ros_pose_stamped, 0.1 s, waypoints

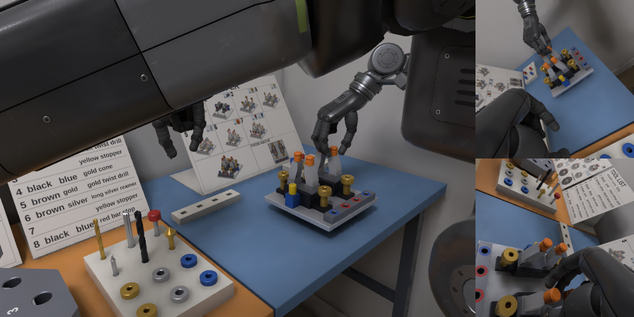R 425 -117 149, 3 3 -100, 31 95 4, 20, tips 15 29 124, 24 64 125, 6 65 125, -10 41 61, -22 40 56. L 361 264 251, 0 1 -100, -26 96 1, 14, tips 15 -26 124, 15 -67 126, 6 -43 74, -10 -40 66, -21 -39 59. Base. Camera -147 421 425, 84 -42 -36, -46 -89 -4
right_pose: {position: {x: 0.4246, y: -0.1173, z: 0.1486}, orientation: {x: 0.156, y: 0.987, z: 0.018, w: 0.015}}
right_gripper: {position: 0.0204}
right_thumb: {thumb_x: 0.0149, thumb_y: 0.0289, thumb_z: 0.1240}
right_index: {index_x: 0.0239, index_y: 0.0641, index_z: 0.1248}
right_middle: {middle_x: 0.0062, middle_y: 0.0646, middle_z: 0.1250}
right_ring: {ring_x: -0.0099, ring_y: 0.0408, ring_z: 0.0608}
right_little: {little_x: -0.0217, little_y: 0.0397, little_z: 0.0557}
left_pose: {position: {x: 0.3607, y: 0.2636, z: 0.2507}, orientation: {x: -0.133, y: 0.991, z: 0.003, w: 0.001}}
left_gripper: {position: 0.0137}
left_thumb: {thumb_x: 0.0148, thumb_y: -0.0264, thumb_z: 0.1243}
left_index: {index_x: 0.0151, index_y: -0.0672, index_z: 0.1259}
left_middle: {middle_x: 0.0065, middle_y: -0.0430, middle_z: 0.0736}
left_ring: {ring_x: -0.0099, ring_y: -0.0401, ring_z: 0.0660}
left_little: {little_x: -0.0212, little_y: -0.0392, little_z: 0.0592}
base: {forward: 0.0000, left: 0.0000, turn_left: 0.000}

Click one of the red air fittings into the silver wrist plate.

right_pose: {position: {x: 0.4250, y: -0.1170, z: 0.1512}, orientation: {x: 0.156, y: 0.987, z: 0.018, w: 0.015}}
right_gripper: {position: 0.0206}
right_thumb: {thumb_x: 0.0150, thumb_y: 0.0292, thumb_z: 0.1240}
right_index: {index_x: 0.0239, index_y: 0.0647, index_z: 0.1248}
right_middle: {middle_x: 0.0067, middle_y: 0.0649, middle_z: 0.1254}
right_ring: {ring_x: -0.0100, ring_y: 0.0408, ring_z: 0.0613}
right_little: {little_x: -0.0214, little_y: 0.0398, little_z: 0.0570}
left_pose: {position: {x: 0.3607, y: 0.2635, z: 0.2507}, orientation: {x: -0.131, y: 0.991, z: 0.001, w: 0.006}}
left_thumb: {thumb_x: 0.0149, thumb_y: -0.0257, thumb_z: 0.1243}
left_index: {index_x: 0.0144, index_y: -0.0662, index_z: 0.1256}
left_middle: {middle_x: 0.0064, middle_y: -0.0432, middle_z: 0.0736}
left_ring: {ring_x: -0.0100, ring_y: -0.0400, ring_z: 0.0660}
left_little: {little_x: -0.0205, little_y: -0.0385, little_z: 0.0585}
base: {forward: 0.0001, left: -0.0001, turn_left: 0.000}
